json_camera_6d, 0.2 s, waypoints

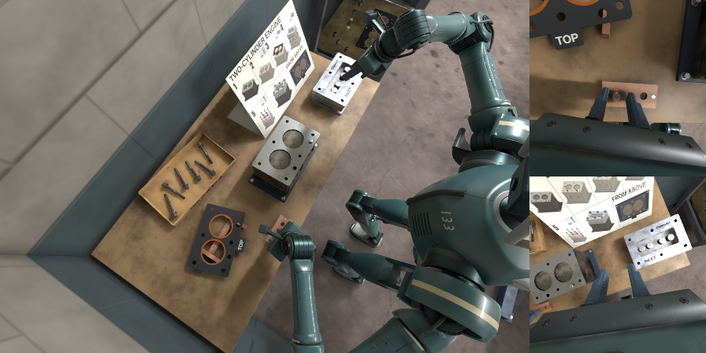R 256 -310 748, -30 4 95, 66 -71 24, 34. L 38 200 843, -24 10 97, 64 -73 23, 32. Base. Camera 898, -1 -32 -95
{"right": {"position": [0.256, -0.310, 0.748], "rotation": [-0.687, -0.702, -0.188, 0.660, -0.711, 0.242], "gripper": 0.034}, "left": {"position": [0.038, 0.200, 0.843], "rotation": [-0.730, -0.674, -0.113, 0.640, -0.732, 0.232], "gripper": 0.032}, "base": [0.000, 0.000, 0.000]}

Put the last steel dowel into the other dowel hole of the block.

{"right": {"position": [0.256, -0.310, 0.748], "rotation": [-0.687, -0.702, -0.188, 0.660, -0.711, 0.242], "gripper": 0.034}, "left": {"position": [0.038, 0.200, 0.843], "rotation": [-0.732, -0.673, -0.105, 0.640, -0.733, 0.232], "gripper": 0.000}, "base": [0.000, 0.000, 0.000]}
